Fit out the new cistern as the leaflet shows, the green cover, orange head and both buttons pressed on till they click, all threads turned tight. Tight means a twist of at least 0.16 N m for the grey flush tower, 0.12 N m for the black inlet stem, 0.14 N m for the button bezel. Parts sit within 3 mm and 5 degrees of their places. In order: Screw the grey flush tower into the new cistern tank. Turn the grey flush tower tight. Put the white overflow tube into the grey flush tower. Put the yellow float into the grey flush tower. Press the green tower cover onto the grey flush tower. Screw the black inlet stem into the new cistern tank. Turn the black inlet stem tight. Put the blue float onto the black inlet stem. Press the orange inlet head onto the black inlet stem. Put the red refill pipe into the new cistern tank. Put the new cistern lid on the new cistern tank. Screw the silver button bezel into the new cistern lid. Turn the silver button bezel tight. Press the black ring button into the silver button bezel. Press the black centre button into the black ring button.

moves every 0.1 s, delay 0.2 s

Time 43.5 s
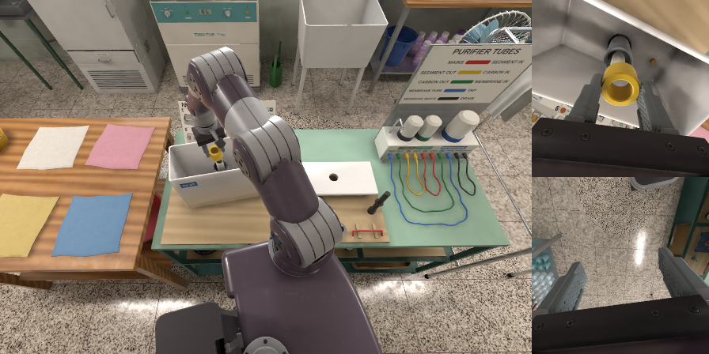C560 R606635177499600500475500597094e559529187 L453682379501600500409501458047e479572340 E576560

hold
hold
L501499499
hold
hold
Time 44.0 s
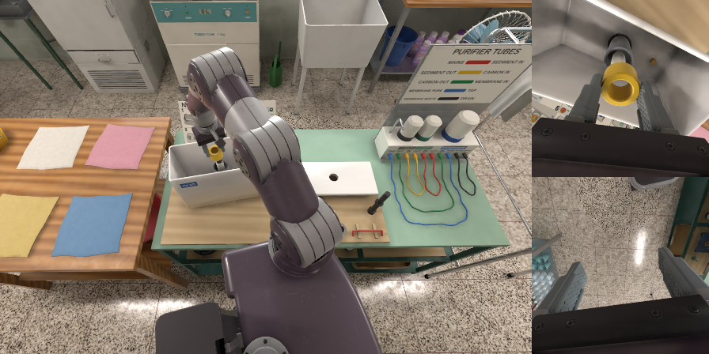C560 R606635176499600500475500597094e559529187 L453682379501600500409501458047e479572340 E576560

L502508500
L503516501499500500500
L503519501
L502518501500500501500
L502517499
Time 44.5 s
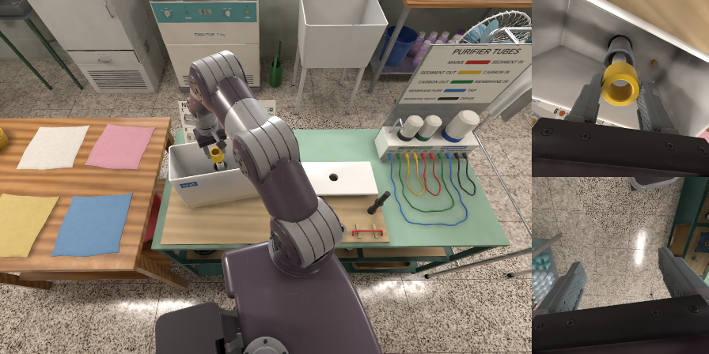C560 R606635177499600500475500597094e559529187 L453686379501600499409500458047e478577343 E576560

L502517499
L501519499
L500522499
L500522499
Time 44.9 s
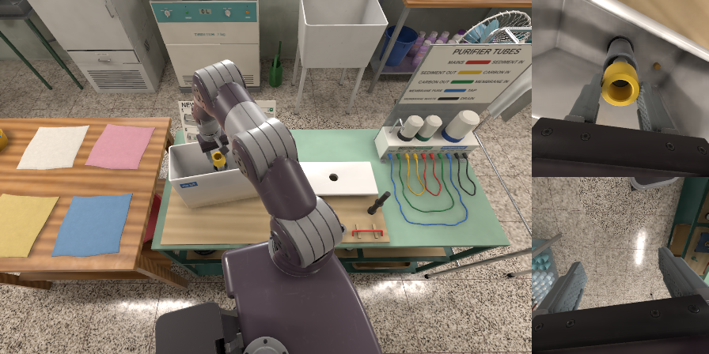C560 R606635176499600500475500597094e559529187 L454694380500600499409500458047e478583344 E576560

L501520499
L501516499
L501514498
L501507499
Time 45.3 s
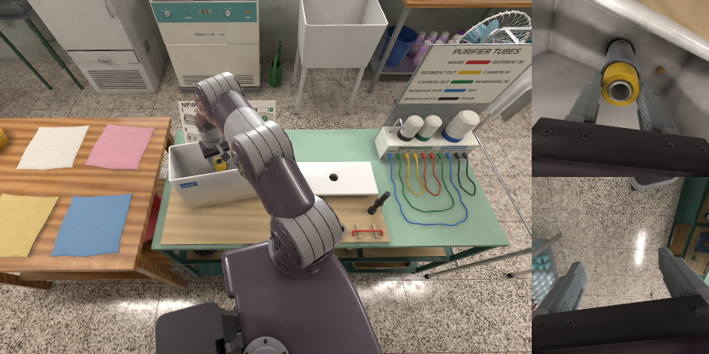C560 R606635176499600500475500597094e559529187 L454703379500600499409500458047e477589346 E576560

hold
hold
hold
L501500499500500500511
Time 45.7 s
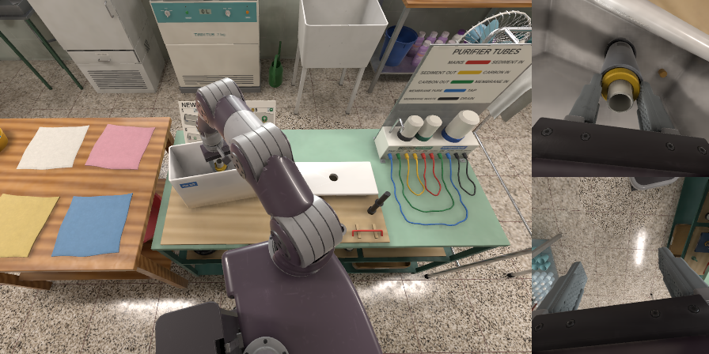C560 R606635176499600500475500597094e559529187 L454707380500600499409500458047e476592346 E576560

hold
L501499499
hold
L501493499
L501482499
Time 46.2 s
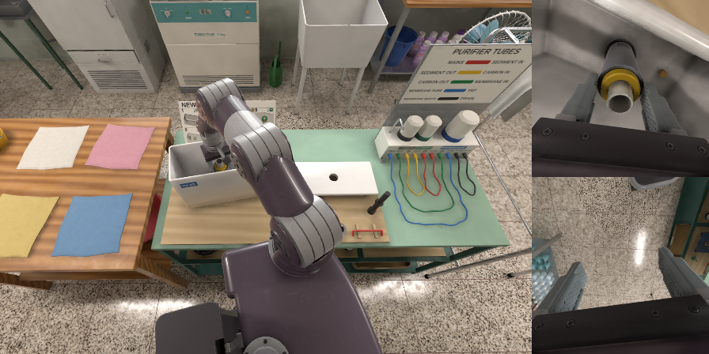C560 R606635177499600500475500597094e559529187 L454707379500600499409500458058e477592346 E576560

L506468495500502500500
L515456490500506500500
L527454480500509499512
L538458470500510499500
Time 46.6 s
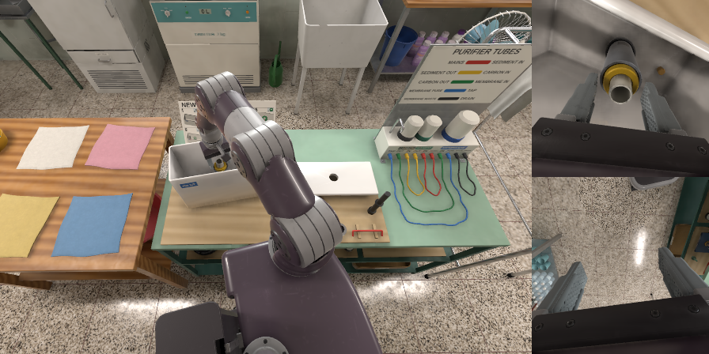C560 R606635176499600500475500597094e559529186 L455698378500600500408500460058e479581344 E576560

L547471462499509500515
L552487456499507500500
L552506456499504499510
L550521458499501499500
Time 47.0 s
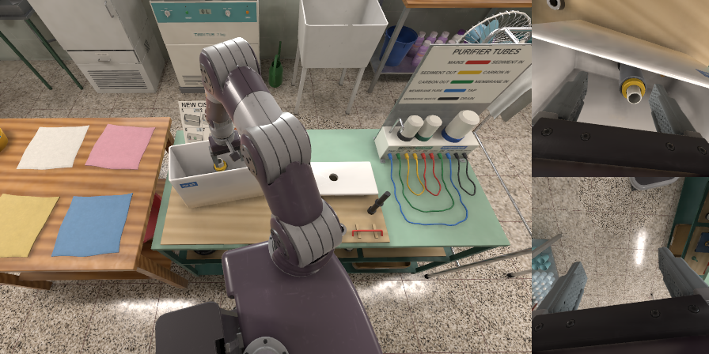C560 R606635176499600500475500597094e558529187 L472683366499600500404499472081e489562338 E576560

L548533461499498500500
L546540464499496500500
L544544467499496500500
L541547469500495500500
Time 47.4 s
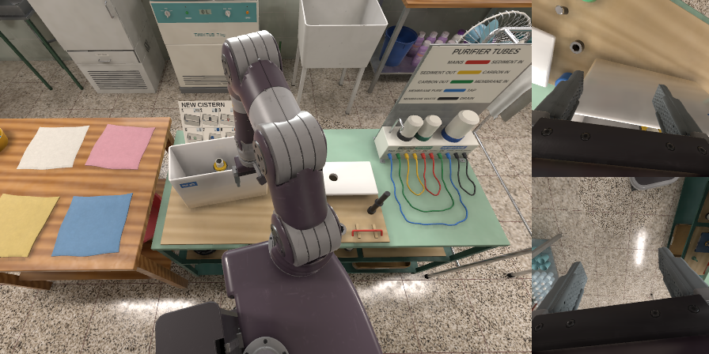C560 R606635177499600500475500597094e558529187 L490691352500600500404500473091e495565340 E576560

L540550471501495499500
L538551473501495499500e535560519
Re501499499 L534552475500495499500e538562513
L528552480501496499500
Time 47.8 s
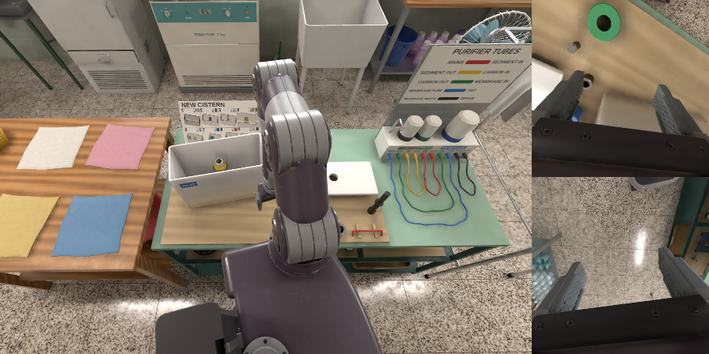C560 R606635177499600500475500597094e558529187 L510714338500600500406499466091e511591351 E576560

L520545485
L510534491501499500500
L504520496
L501508499500500499500
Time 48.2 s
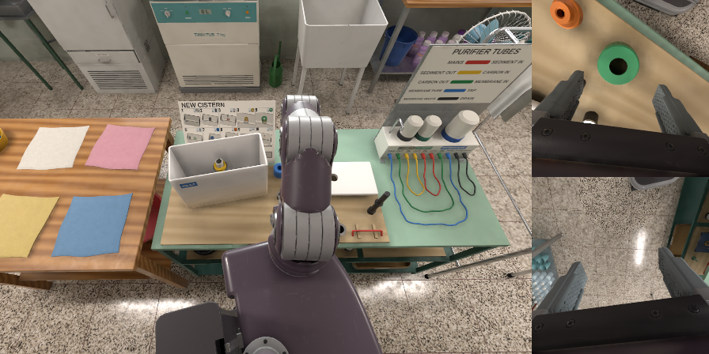C560 R606636176499600500475500597094e558529187 L520734331500600500408500461091e522612352 E576560

L500501500500500499500
hold
hold
L500506499500500500492
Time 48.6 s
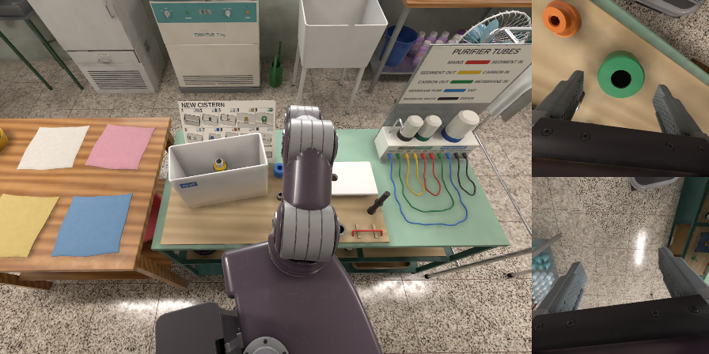C560 R606635177499600500475500597094e558529187 L521738330500600500408500461091e523614352 E576560

L499512499500499500490
L499516499
L500517499
L500515499
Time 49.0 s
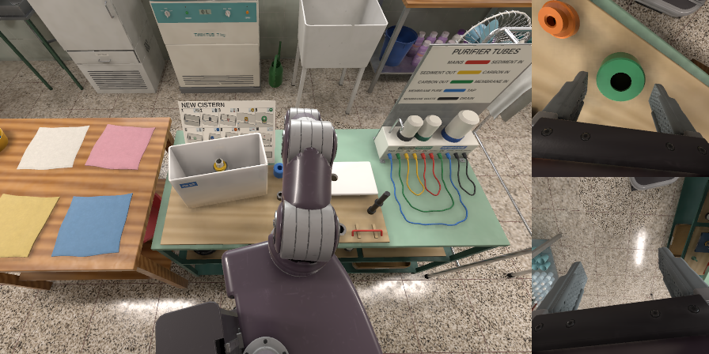C560 R606635177499600500475500597094e558529187 L521742330500600500408500460081e522619351 E576560

L500512500
L500506500
hold
hold
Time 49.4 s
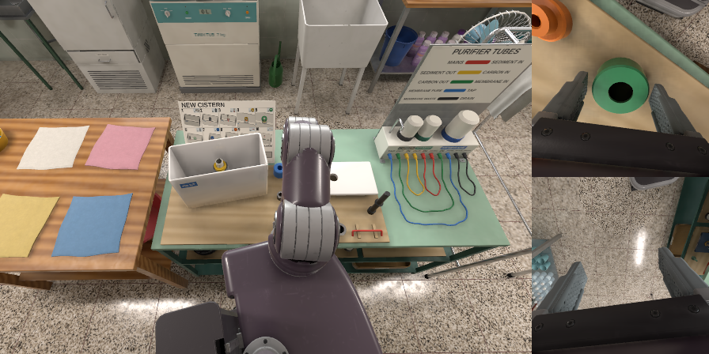C560 R606635177499600500475500597094e558529187 L521748330500600500408500460081e522624350 E576560

L500500499501500500460
L500500499501500500460
L500499499500500500460
L499499500500500500490
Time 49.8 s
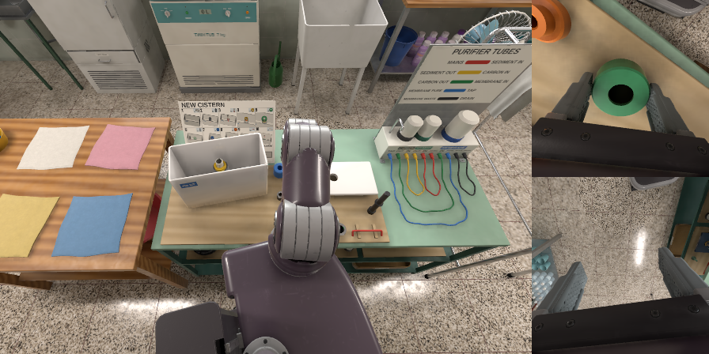C560 R606635177499600500475500597094e558529187 L521748330500600500408500460067e523624350 E576560

L499499500500500500490
L500499499500500500490
hold
hold
